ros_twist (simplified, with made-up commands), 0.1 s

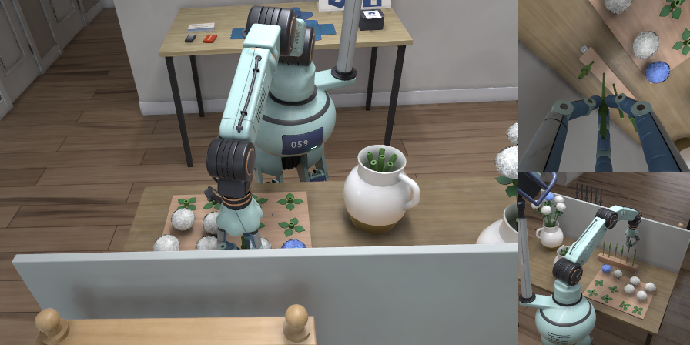R 553 -322 208, -1 2 -100, -1 100 2, 7, tips 0 -12 146, 10 5 146, -11 6 146. Base. Camera 1179 -424 930, -76 18 -63, 28 96 -6

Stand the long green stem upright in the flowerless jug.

twist: {linear: {x: -0.002, y: 0.001, z: 0.115}, angular: {x: 0.00, y: 0.00, z: 0.00}}
gripper: {position: 0.000}
thumb: {thumb_x: 0.000, thumb_y: 0.000, thumb_z: 0.000}
index: {index_x: 0.000, index_y: 0.000, index_z: 0.000}
middle: {middle_x: 0.000, middle_y: 0.000, middle_z: 0.000}
cmd_vel: {linear: {x: 0.000, y: 0.000}, angular: {z: 0.00}}
